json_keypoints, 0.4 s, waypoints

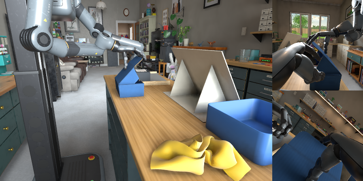R 448 -49 977, 43 0 -90, 90 -1 43, 96, tips 17 -16 120, 28 99 125, 6 107 125, -18 107 121. L 456 112 948, -63 -50 -60, -24 86 -46, 37, tips 17 -20 123, 26 -73 125, 6 -73 124, -13 -40 66. Base. Camera 194 -1040 1096, 25 93 -27, 97 -26 -1
{"right": {"points": [395.7, -49.5, 1085.4, 395.2, -48.6, 952.2, 499.8, -49.9, 1002.3], "thumb": [17.0, -16.2, 119.8], "index": [28.3, 98.6, 125.4], "middle": [5.6, 107.1, 124.9], "ring": [-18.0, 106.8, 121.4]}, "left": {"points": [530.8, 171.6, 1019.8, 448.7, 136.4, 934.8, 462.3, 87.9, 960.6], "thumb": [17.2, -20.1, 123.2], "index": [25.9, -73.0, 124.9], "middle": [5.6, -73.4, 124.3], "ring": [-13.1, -40.5, 66.4]}, "base": [0.0, 0.0, 0.000]}

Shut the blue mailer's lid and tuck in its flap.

{"right": {"points": [398.5, -50.1, 1083.6, 395.4, -49.4, 950.4, 501.0, -50.7, 998.4], "thumb": [17.1, -12.4, 122.0], "index": [27.7, 94.9, 126.3], "middle": [5.6, 107.2, 124.9], "ring": [-17.9, 106.5, 121.4]}, "left": {"points": [525.7, 173.9, 1021.9, 445.6, 137.9, 935.6, 458.4, 91.0, 960.6], "thumb": [17.1, -22.1, 123.2], "index": [25.4, -69.5, 124.8], "middle": [5.6, -70.9, 124.3], "ring": [-13.2, -40.5, 66.5]}, "base": [-0.1, 0.0, 0.000]}
